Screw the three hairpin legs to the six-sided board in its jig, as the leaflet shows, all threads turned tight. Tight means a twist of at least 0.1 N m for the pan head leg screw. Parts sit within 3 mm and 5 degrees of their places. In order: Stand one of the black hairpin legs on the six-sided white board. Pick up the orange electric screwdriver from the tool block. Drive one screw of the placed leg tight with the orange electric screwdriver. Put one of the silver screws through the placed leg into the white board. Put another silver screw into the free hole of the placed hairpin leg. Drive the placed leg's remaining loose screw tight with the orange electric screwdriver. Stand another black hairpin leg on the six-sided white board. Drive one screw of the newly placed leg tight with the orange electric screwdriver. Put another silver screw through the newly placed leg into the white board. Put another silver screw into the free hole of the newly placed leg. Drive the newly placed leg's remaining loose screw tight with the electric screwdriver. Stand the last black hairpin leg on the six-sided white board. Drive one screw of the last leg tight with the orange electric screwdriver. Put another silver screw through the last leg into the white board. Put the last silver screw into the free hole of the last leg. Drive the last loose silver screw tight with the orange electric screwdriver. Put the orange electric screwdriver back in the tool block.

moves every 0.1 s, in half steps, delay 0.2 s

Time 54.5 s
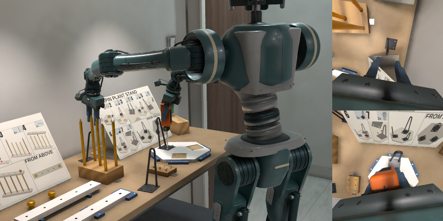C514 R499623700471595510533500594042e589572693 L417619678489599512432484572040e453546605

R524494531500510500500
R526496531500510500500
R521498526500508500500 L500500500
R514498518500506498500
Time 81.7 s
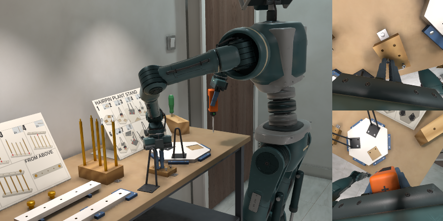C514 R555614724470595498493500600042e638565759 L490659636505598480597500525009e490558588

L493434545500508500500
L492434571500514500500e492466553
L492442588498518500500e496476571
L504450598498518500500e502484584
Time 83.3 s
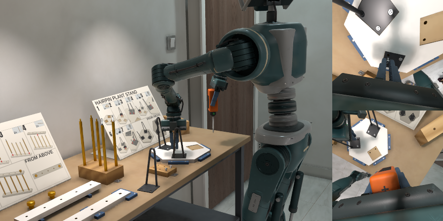C514 R555614724470595498493500600042e637566760 L507654680498598479600500490009e499562627

hold
hold
L500504498
L500510498
L500512498
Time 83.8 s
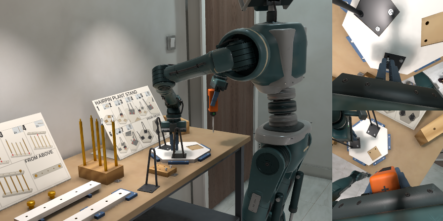C514 R555614724470595498493500600042e637566760 L507655680498598479600500490009e499563627

L500510500
L500510500
L500512500
L500510500
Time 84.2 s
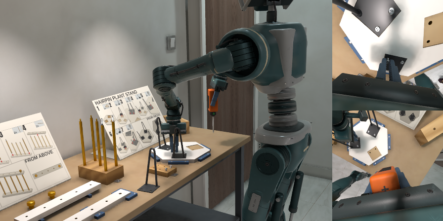C514 R555614724470595498493500600042e637566760 L506657679498598479600500490009e499564627

L500508500
hold
hold
hold
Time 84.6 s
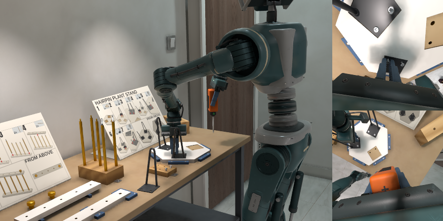C514 R555614724470595498493500600042e637566760 L507660679498598479600500490009e500566628

hold
L500498500500500500512
hold
hold
hold
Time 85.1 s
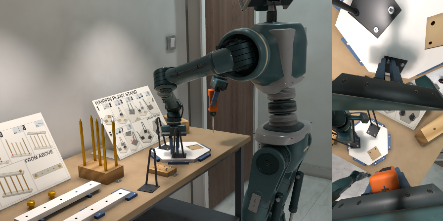C514 R555614724470595498493500600042e637566760 L507659679498598479600500490018e500566628

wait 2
L500480500500500500519
L498456498500498502500
L496430497502490502500
L489412493502480502500
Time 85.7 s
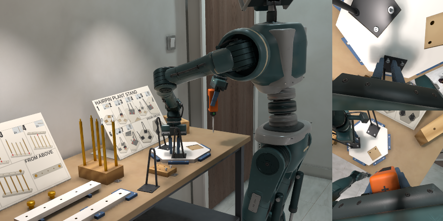C514 R555614724470595498493500600042e637566760 L507658679498598479600500490023e500565627

L468408482504466503500
R498498498 L447418464507454507500
R484496486500502500500 L442442436507448507500e468452415
R468494470500504500500 L443464414507448507500
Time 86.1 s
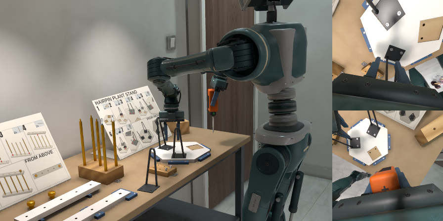C514 R555614724470595498493500600042e637566760 L503640677499598482600502505040e494554620

R448494454500512500500 L458474400505448509500
R432494440500522500500 L471474391503448510500
R421492429500528500500 L481472390503450510500
R416490423500530502500 L486472387501450510500
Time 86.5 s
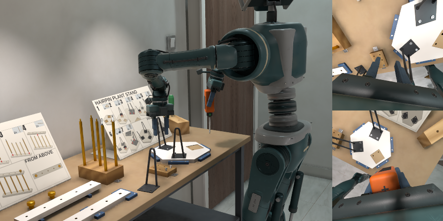C514 R548614718470595499498500600042e627570758 L492630660498599487590507544040e488546599

R416490421500530502500 L490472386501448512500
R414492422500530502500 L491474388499450512500
R414496420500530502500 L492476396499458508500e538486399
R414500422500530502500e405506413 L493478408499470506500
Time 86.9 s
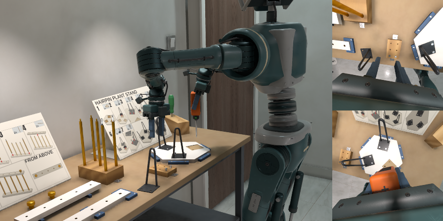C514 R530613702471595506520500598042e600575748 L488624636495599488565512575040e490541572

R425512430498524502500e426508416 L496484432498484502500
R439524441498516500500e445506430 L499490454498494500500
R462532466500508500500e473508457 L499494478
R484532488
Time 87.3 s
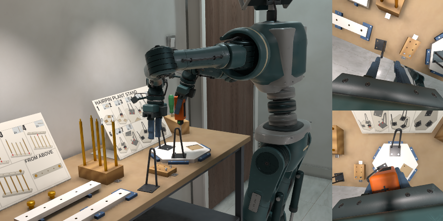C514 R512614686473595513540499592042e579577730 L487619616493599487545515588040e499540553

R500522500
hold
hold
hold
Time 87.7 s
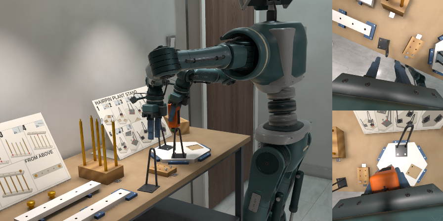C514 R507620681473595514544499590042e575578724 L487619613493599486545515588040e500540550

R500498500
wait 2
R498502504
R497506510
R497508508
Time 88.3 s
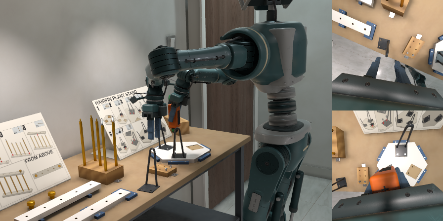C514 R507620681473595514543499590042e575578724 L487619613493599486545515588040e500540550

R498506504
R500504500
R502504500
R502504500
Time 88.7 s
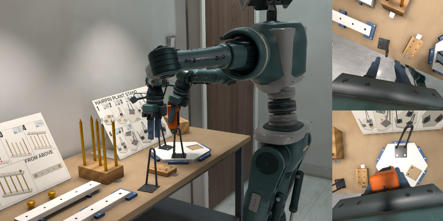C514 R506622683473595514543499590042e576579724 L487619613493599486545515588040e500540550

R500506500
R500508500
R500510500
R500512500
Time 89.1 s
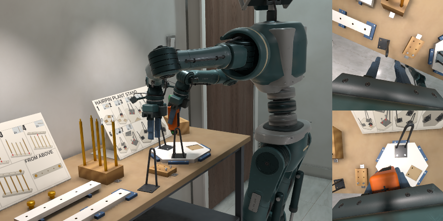C514 R506624683473595514544499590042e576579724 L487619613493599486545515588040e500540550

R498516500498500500500
hold
hold
R500518500
